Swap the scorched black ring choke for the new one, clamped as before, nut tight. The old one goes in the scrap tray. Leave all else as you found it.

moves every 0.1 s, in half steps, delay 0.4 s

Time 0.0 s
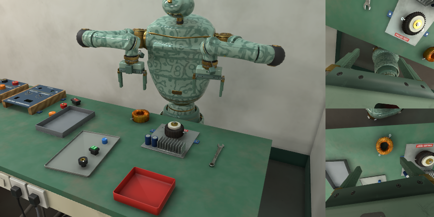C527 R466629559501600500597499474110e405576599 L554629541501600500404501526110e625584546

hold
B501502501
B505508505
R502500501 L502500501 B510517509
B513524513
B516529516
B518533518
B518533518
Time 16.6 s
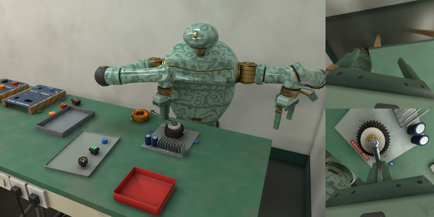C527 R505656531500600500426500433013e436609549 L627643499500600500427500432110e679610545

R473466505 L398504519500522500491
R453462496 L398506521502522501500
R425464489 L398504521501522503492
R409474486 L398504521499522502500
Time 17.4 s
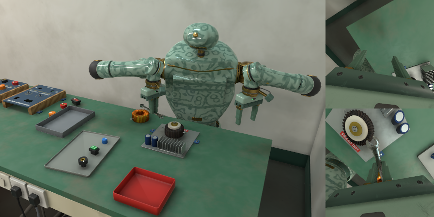C527 R489648532501600500424500435013e427605562 L588645506500600500410500456073e659609522

R406492485 L398504521501524503492
R423492486 L398504521499524502500
R442494488 L398504519499522502492
R469496495 L400504520499522502500e399500495
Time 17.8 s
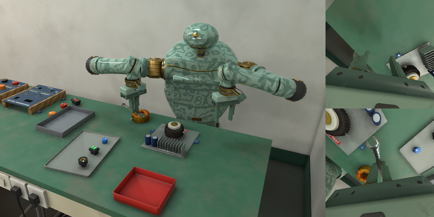C527 R467646528501600500425501434013e419605578 L565647511501600500404501472056e638610511

R491498500 L400502520499522502492e400500502
L401502518499522502500e404496508
L406504516499520502495e412494514
L423504513499516502500e429496515
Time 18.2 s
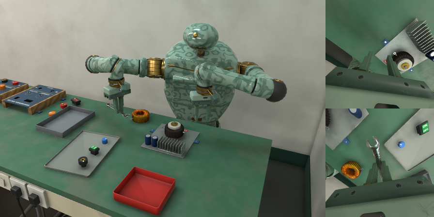C527 R451644525500600500425500433013e416606586 L543648515500600500401500489040e616608507

L442502510499512502500
L469500505499508502500
hold
hold
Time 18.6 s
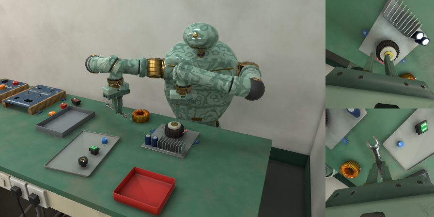C527 R451645526500600500426500433013e416606586 L520649520501600500400501506027e591607510

hold
hold
hold
hold
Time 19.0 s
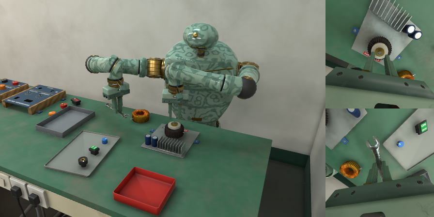C527 R451644526500600500426500433013e416606586 L516649521500600500400500510027e587607511

L503498499
hold
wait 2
L498506504500494500500
L497512505500486500500
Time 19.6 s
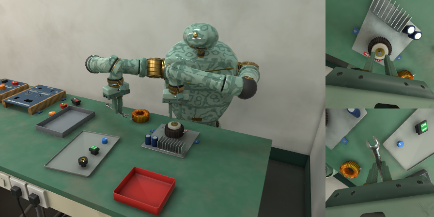C527 R451645526500600500425500433013e416606586 L516649520500600500400500509027e587607511

L498518508500484500500
L499524506500488500500
L500524504500494500500
L499518502
L500508500
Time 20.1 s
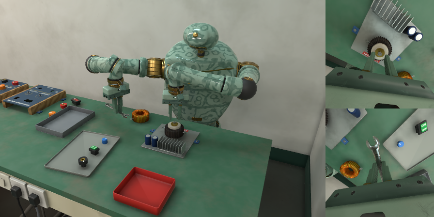C527 R451645526500600500425500433013e416606586 L516651521500600500400500503027e587609510

hold
hold
L501500503500500500473
hold
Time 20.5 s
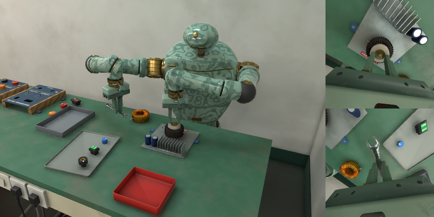C527 R451645526500600500425500433013e416606586 L516656522500600500400500499027e587612510

hold
hold
L500498500500492500500
L500498500500454500500e496514500
L500498500501414498500
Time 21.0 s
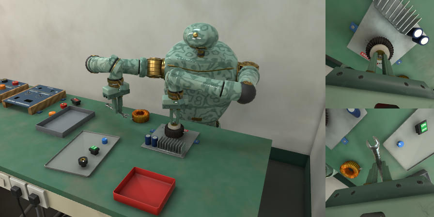C527 R451644526500600500425500433013e416606586 L516656522500600500400500499013e587612510

L500498500501396498500
L502498501500394500500
L502498501500394500500
L502498501501392498500e499506502
